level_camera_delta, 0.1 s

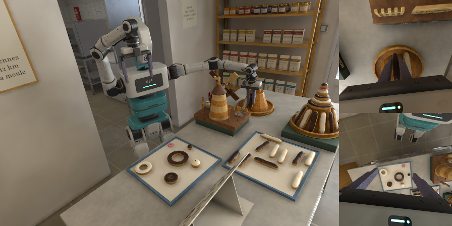R -200 355 1106, 0 100 0, 89 0 45, 128. L 521 725 1421, 9 99 9, -78 1 62, 24. Base. Camera 822, -5 47 88, 99 11 0

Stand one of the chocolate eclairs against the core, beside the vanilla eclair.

R500500500 L501519501497499497497 B500500500
